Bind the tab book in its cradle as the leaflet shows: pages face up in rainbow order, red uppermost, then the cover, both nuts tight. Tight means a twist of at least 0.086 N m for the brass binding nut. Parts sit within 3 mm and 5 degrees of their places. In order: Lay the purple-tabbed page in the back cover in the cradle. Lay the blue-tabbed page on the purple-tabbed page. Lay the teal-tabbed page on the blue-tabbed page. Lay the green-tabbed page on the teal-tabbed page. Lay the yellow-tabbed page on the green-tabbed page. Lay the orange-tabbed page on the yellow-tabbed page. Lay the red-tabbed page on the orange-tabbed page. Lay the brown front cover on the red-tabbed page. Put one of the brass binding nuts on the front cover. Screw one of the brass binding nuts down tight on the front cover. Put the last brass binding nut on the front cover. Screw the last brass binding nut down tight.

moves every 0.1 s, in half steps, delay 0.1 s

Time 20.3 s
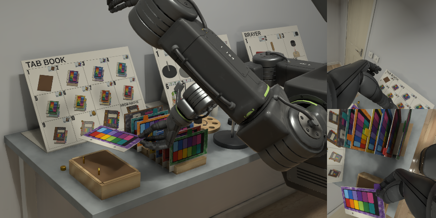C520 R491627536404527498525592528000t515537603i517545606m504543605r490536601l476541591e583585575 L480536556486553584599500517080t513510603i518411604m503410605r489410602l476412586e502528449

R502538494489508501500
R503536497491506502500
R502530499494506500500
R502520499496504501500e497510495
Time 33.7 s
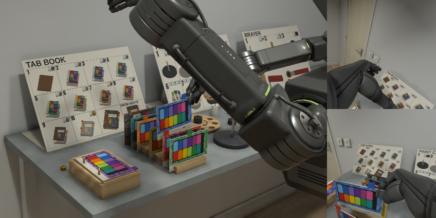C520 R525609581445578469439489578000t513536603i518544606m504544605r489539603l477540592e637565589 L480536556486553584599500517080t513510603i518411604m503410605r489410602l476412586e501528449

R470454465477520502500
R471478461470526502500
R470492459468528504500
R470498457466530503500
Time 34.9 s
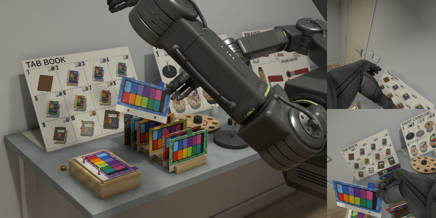C520 R508599561424555464483536592000t513537603i518544606m504544605r489539603l477540592e612561587 L480536556486553584599500517080t513510603i518411604m503410605r489410602l476412586e502528449

R471508455466532503500r501495497
R471514455466530503500
R471520453466530503500
R469526452466530503500
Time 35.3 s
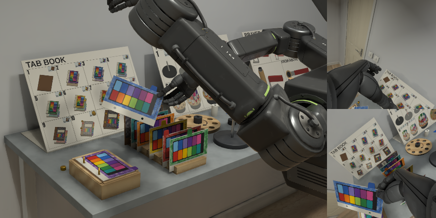C520 R502601553416546469499555583000t513536603i518544606m502544605r490536600l477540592e602563584 L480536556486553584599500517080t513510603i518411604m503410605r489410602l476412586e501528449

R469532452465532505500
R467538452464532505500e441530474
R468544450464532505500
R468548450466530503500
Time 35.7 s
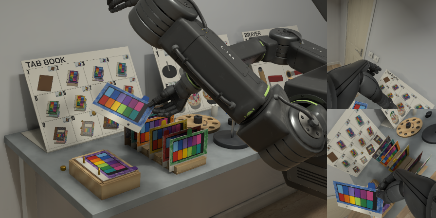C520 R496606545410537477513572568000t513536603i518544606m502544605r490535600l477540592e592568581 L480536556486553584599500517080t513510603i518411604m503410605r489410602l476412586e502528449

R468552450466530503500
R468554450466530503500
R470556451466530503500t504529483i497477487r500501501
R473558454468530504500
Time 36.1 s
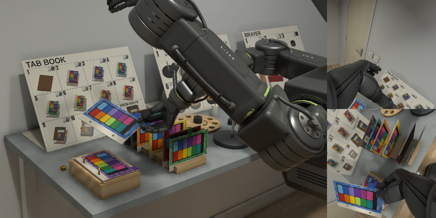C520 R489615537406532487522585548000t513536603i518544606m502544605r490535600l477540592e582576575 L480536556486553584599500517080t513510603i518411604m503410605r489410602l476412586e502528449

R479560463472526503500
R486560474477522502500
R493558486481516501500
R500552494485512502500
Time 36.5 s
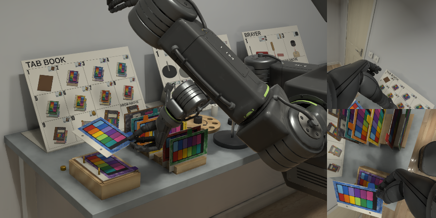C520 R484626530404529498527592527000t513536603i518544606m502544605r490536601l477540592e576586569 L480536556486553584599500517080t513510603i518411604m503410605r489410602l476412586e502528449

R502538499
R502522499496504501500
R502510499
hold
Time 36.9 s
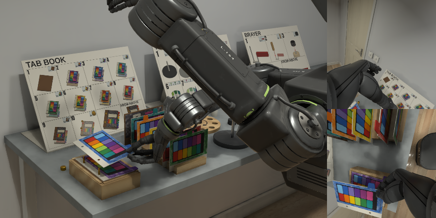C520 R484633530404528502528594519000t513536603i518544606m502544605r490536601l477540592e576591568 L480536556486553584599500517080t513510603i518411604m503410605r489410602l476412586e502528449

hold
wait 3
R504498501
hold
Rt503529483i498476487m502489494
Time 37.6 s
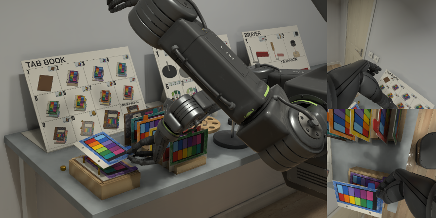C520 R484634530404528502528594519000t513536603i518544606m502544605r490536601l477540592e576592568 L480536556486553584599500517080t513510603i518411604m503410605r489410602l476412586e502528449

hold
hold
R502506499493502496500
R504512499487504493500
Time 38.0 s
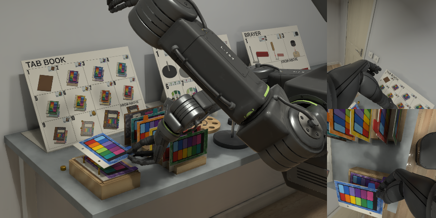C520 R484634530404528502528594519000t512536603i517544606m501544604r490536601l477540592e576592568 L480536556486553584599500517080t513510603i518411604m503410605r489410602l476412586e502528449

R504514499487506493500
R502510499489504495500
R502506499
R502502499497502497500
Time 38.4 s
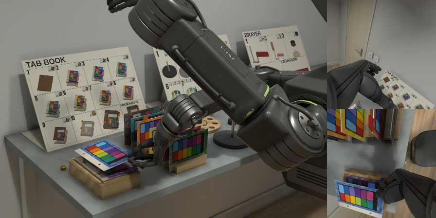C520 R484637530405532502532594511000t512536603i517544606m501544604r490536601l477540592e576593568 L480536556486553584599500517080t513510603i518411604m503410605r489410602l476412586e502528449

hold
hold
hold
R502500499503500503500
R502504499505502505500t503528484i499476486m503489493
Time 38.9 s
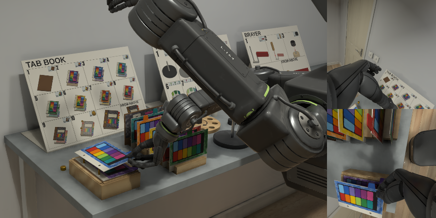C520 R484637530406534503534594510000t512536603i517544606m501544604r490536601l477540592e576593567 L480536556486553584599500517080t513510603i518411604m503410605r489410602l476412586e502528449

R502506499
R502508499503502503500
R502508499m500491495
R502508501
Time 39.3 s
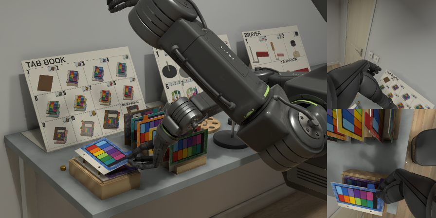C520 R484638530405531504532594511000t512536604i517543605m505544604r490536601l477540592e576594567 L480536556486553584599500517080t513510603i518411604m503410605r489410602l476412586e502528449

R502506501503500497500
R502502501506500493500
R502498499506500491500
R502496499506500491500
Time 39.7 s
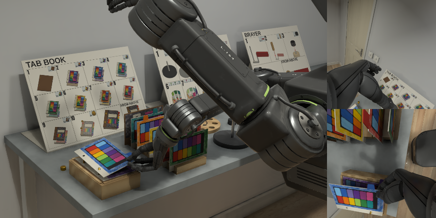C520 R484639530406533505533593513000t512536604i517543605m505545605r490536601l477540592e575594566 L480536556486553584599500517080t513510603i518411604m503410605r489410602l476412586e502528449

R502498499506500493500
R501498498505500495500
hold
hold
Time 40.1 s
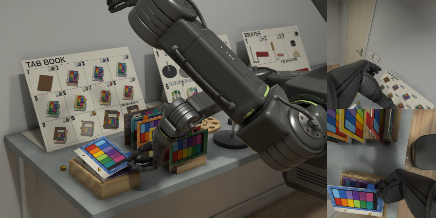C520 R484639529407537506537591517000t512536603i517543605m505545605r490536601l477540592e573593565 L480536556486553584599500517080t513510603i518411604m503410605r489410602l476412586e502528449

hold
R502488501e499488502
R502478501
R504476499
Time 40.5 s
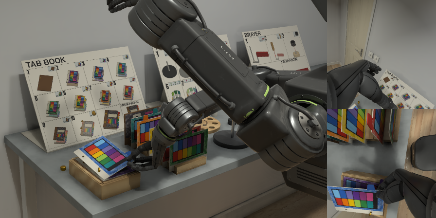C520 R484638529407537506538591517000t511536603i517543605m505545605r490536601l477540592e573592565 L480536556486553584599500517080t513510603i518411604m503410605r489410602l476412586e502528449

R504480499
R504486501t505529483m499489494
R502490501
hold
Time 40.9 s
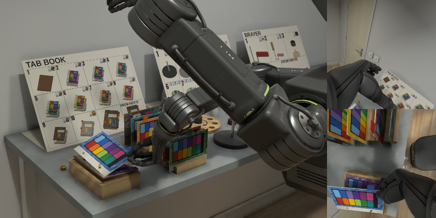C520 R484635530407537506538591517000t511536603i517543605m502545605r490536601l477540592e573590565 L480536556486553584599500517080t513510603i518411604m503410605r489410602l476412586e501528449

Rm503488493
hold
hold
hold
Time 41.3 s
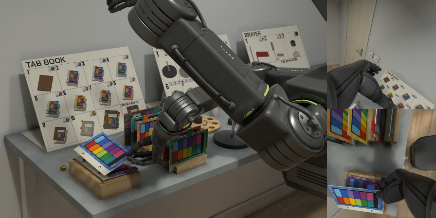C520 R484635529407537506538591517000t511536603i517543605m504545605r490536601l477540592e573590565 L480536556486553584599500517080t513510603i518411604m503410605r489410602l476412586e501528449

Rm500489494
hold
hold
hold
R504504501493500504500
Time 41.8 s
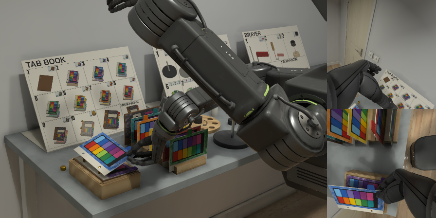C520 R484635529407537506538591517000t511536603i517543605m503545605r490536601l477540592e573590565 L480536556486553584599500517080t513510603i518411604m503410605r489410602l476412586e501528449

R506510502488502507500
R506514502483502510500t506529484
R506514502483502510500
R506512502487502509500
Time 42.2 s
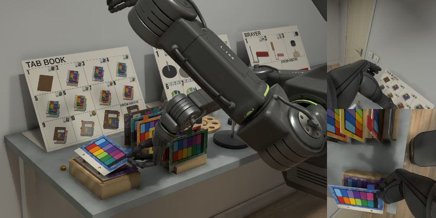C520 R484637530406534504534593510000t511536604i517543605m503545605r490536601l477540592e575592567 L480536556486553584599500517080t513510603i518411604m503410605r489410602l476412586e501528449

R504508501490502506500
R504504499495502505500
hold
R502498501499500502500
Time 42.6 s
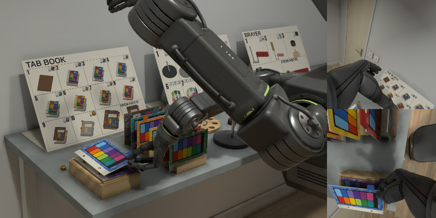C520 R484638530405530504531595504000t512535604i517543605m503545605r490536601l477540592e577595568 L480536556486553584599500517080t513510603i518411604m503410605r489410602l476412586e501528449

hold
hold
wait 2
R502500499
R502500499500502500500
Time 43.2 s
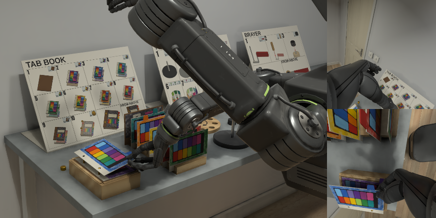C520 R484638530405530504530595504000t512535604i517543605m503545605r490536601l477540592e577595568 L480536556486553584599500517080t513510603i518411604m503410605r489410602l476412586e501528449

R502500499498502499500
R502500499496502499500
R502500499495502497500
R502500499495502497500
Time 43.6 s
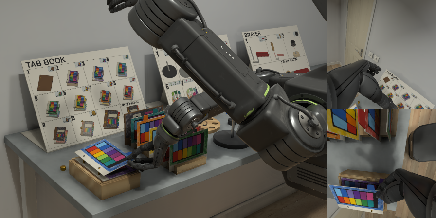C520 R484639530405531504531595503000t512535604i517543605m503545605r490536601l477540592e577595568 L480536556486553584599500517080t513510603i518411604m503410605r489410602l476412586e501528449

R502500499497502495500
R502500499500502494500
R502500499502500494500
R501500498503500497500
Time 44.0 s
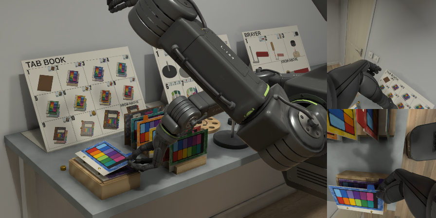C520 R484639530406534505534594500000t512535604i517543605m503545605r490536601l477540592e576595568 L480536556486553584599500517080t513510603i518411604m503410605r489410602l476412586e501528449

Rt507529483
hold
hold
Rt505523489i499482491m501492495
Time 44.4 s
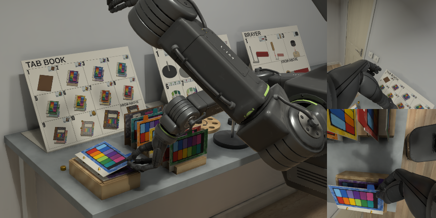C520 R484639529406535505535594501000t512535604i517543605m503545605r490536601l477540592e576595567 L480536556486553584599500517080t513510603i518411604m503410605r489410602l476412586e501528449

Rt501508497i500494497m500497498
Rt500499500i500501500m500501500l500501500
Rt500499500i500501500r500502500l500502500
Rt500498500i499501500m500502500r500503500l500503500
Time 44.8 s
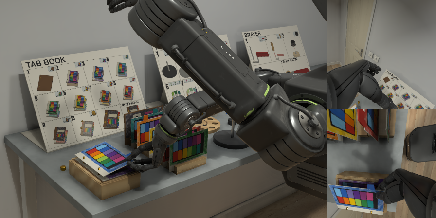C520 R484639529406535505535594501000t512534604i517545606m504546605r490536601l477541591e576595567 L480536556486553584599500517080t513510603i518411604m503410605r489410602l476412586e501528449

Rt500498500i500501500m500502500r500504500l500503500
Rt500497500i500503500m500503500r500504500l500503500
Ri500503499m500502500
Rm500501500l500502500
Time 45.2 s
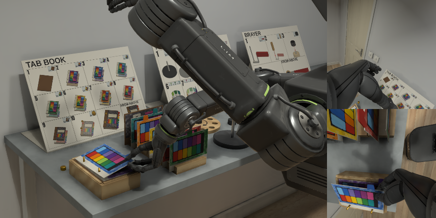C520 R484639529406535505535594501004t512531604i517547606m504549605r490540600l477544591e576595567 L480536556486553584599500517080t513510603i518411604m503410605r489410602l476412586e501528449

hold
R504500499
R515500500i500501501r500503501l500502500
R525502498l500502500
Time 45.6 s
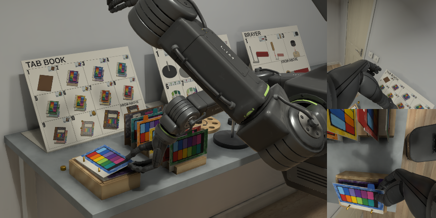C520 R484639529406535505535594501006t512530604i517549605m504549605r490541600l477546591e576595567 L480536556486553584599500517080t513510603i518411604m503410605r489410602l476412586e501528449

R533506499l500502500
R537506500t501498500i500501500m500501500r499507501l500506500
R542490499504496499500m500502500r499507501
R544464497509492498500r499506500e517468523
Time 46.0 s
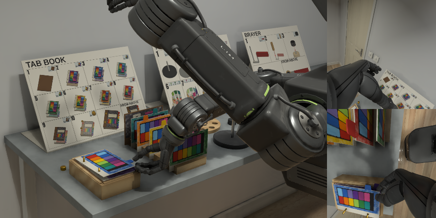C520 R490640529406535505535594502007t512529604i517550606m504550605r490546602l477550591e579596569 L480536556486553584599500517080t513510603i518411604m503410605r489410602l476412586e501528449

R532426498517484498500t500499500r500503500e505424522
R517398505525478498500r500502500e497382518
R510394515531472500500e503376513
R511406530533470500500e517398515
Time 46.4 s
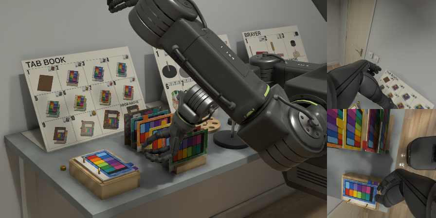C520 R495627530406535499535593516010t512528604i517550606m504551605r489551602l477553591e580585573 L480536556486553584599500517080t513510603i518411604m503410605r489410602l476412586e501528449

R513432551533468499500e534432521
R519458569533468499500e550452530
R523474578533468499500
R524480583535470501500
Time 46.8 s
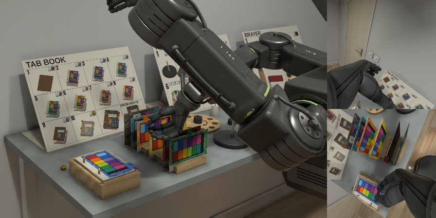C520 R497617537408537490530587538010t512528604i517550606m504551605r489552602l477553591e586570577 L480536555486553584599500517080t513510603i518411604m503410605r489410602l476412586e501528449

R524484583535470501500
R524486583535470501500e563498529
R524486581535468499500
R524488581535470499500
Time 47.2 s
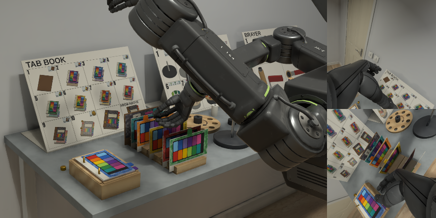C520 R501614553411540479519575563010t512528604i517550606m504551605r489552602l477553591e597567583 L480536556486553584599500517080t513510603i518411604m503410605r489410602l476412586e502528449

R523492578533470500500
R521494576533470500500
R522496574533468500500
R520498572535468499500
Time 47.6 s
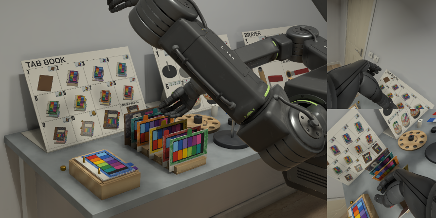C520 R505613567416546471505560580010t512528604i517550606m504551605r489552602l477553591e608566587 L480536556486553584599500517080t513510603i518411604m503410605r489410602l476412586e502528449

R520500572535470499500
R519502569535470501500e538498506
R519506567535470501500e534498505
R518508565535468501500e530500504
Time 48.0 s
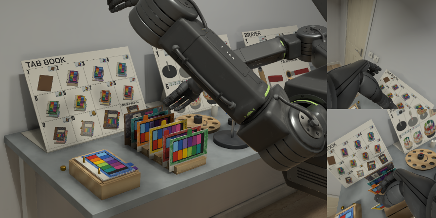C520 R509613580422553466489542590010t512528604i517551606m504551605r489552602l477553591e617566588 L480536556486553584599500517080t513510603i518411604m503410605r489410602l476412586e502528449

R518510563535468499500e526502503
R518512563533470499500e520500501
R517512560533470500500e518498501
R517512560535470501500
